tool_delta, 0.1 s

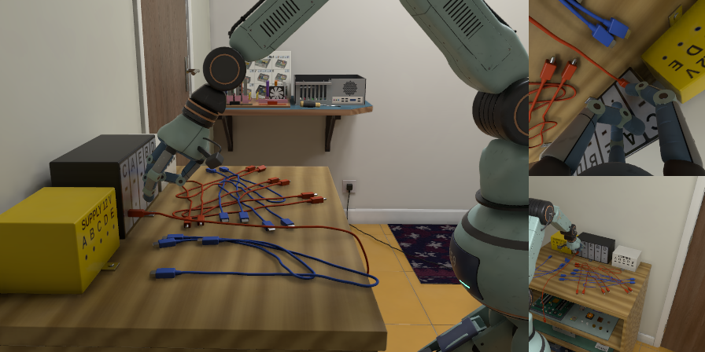R -194 267 868, -50 86 -7, -83 -50 -22, 32, tips 0 28 102, 19 11 146, -18 11 146. Base. Camera 1160, 0 26 96, 100 1 0

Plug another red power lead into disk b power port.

R495488493507512469499i499499500m499500500 B500500500
